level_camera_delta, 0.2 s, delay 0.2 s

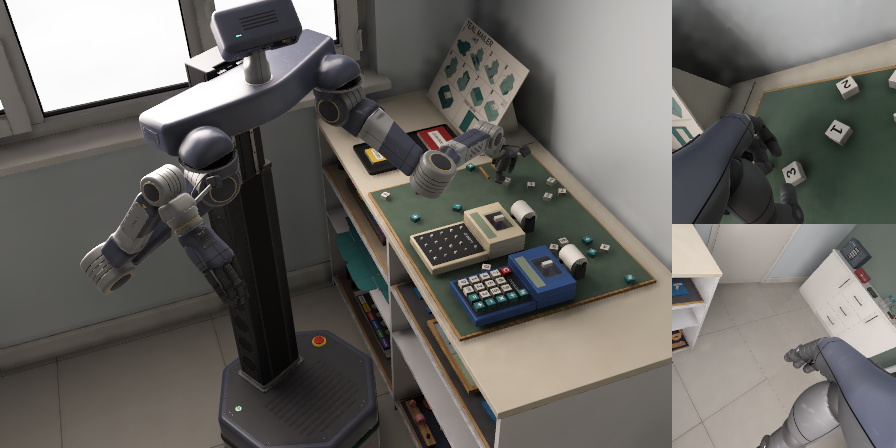R -307 1086 1197, 0 100 0, 74 -1 -67, 96, tips 15 -12 123, 21 106 124, 4 106 125, -13 107 122, -28 104 102. L 405 1376 1912, 0 100 0, -56 0 -83, 19, tips 16 -23 106, 17 -71 107, 6 -44 75, -10 -40 66, -22 -39 59. Base. Camera 1406, -4 62 78, 100 7 0

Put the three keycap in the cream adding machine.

R500500500 L501514499500500500492t501495500i501508500m500500500r500500500l500501500 B500500500
